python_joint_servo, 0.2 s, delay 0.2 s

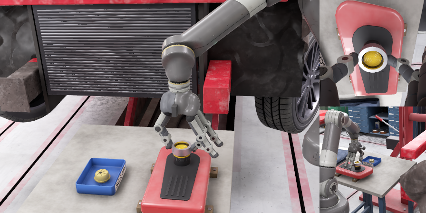R joints -30 23 17 99 -27 69 -167, 454 369 127, 0 0 -100, -96 -29 0, 52, tips 0 -39 176, 30 106 171, 0 36 178, -30 103 173. Torso joints 698. Camera -127 1284 761, 53 -74 -43, -83 -56 -5
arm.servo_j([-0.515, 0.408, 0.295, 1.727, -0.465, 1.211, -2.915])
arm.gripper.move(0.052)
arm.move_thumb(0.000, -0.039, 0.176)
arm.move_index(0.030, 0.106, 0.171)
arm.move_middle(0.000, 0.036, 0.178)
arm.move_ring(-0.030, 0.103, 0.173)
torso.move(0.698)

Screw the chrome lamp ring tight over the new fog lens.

arm.servo_j([-0.515, 0.427, 0.296, 1.741, -0.461, 1.171, -2.895])
arm.gripper.move(0.037)
arm.move_thumb(0.000, -0.014, 0.169)
arm.move_index(0.030, 0.109, 0.169)
arm.move_middle(0.000, 0.001, 0.166)
arm.move_ring(-0.030, 0.109, 0.169)
